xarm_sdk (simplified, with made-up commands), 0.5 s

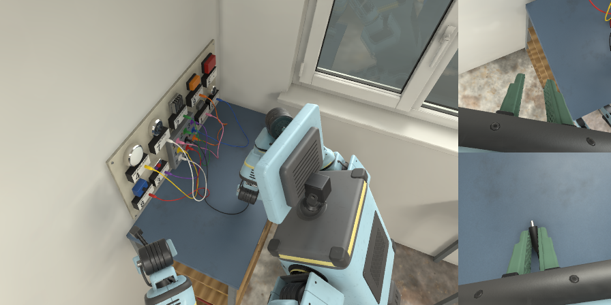R 400 -176 24, 13 -57 -81, -97 -22 0, 11. L 527 339 311, 35 -23 -91, -56 -83 0, 28. Base. Camera 177 586 1279, 25 -57 -78, -91 -42 1
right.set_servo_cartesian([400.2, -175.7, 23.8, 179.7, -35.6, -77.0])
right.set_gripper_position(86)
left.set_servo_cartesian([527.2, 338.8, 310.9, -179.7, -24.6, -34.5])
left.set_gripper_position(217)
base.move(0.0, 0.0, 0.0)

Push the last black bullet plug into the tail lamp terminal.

right.set_servo_cartesian([453.7, -232.0, 108.8, 168.8, -35.7, -52.6])
right.set_gripper_position(0)
left.set_servo_cartesian([527.1, 338.7, 311.2, -179.7, -24.6, -34.5])
base.move(-0.1, 0.0, 0.0)
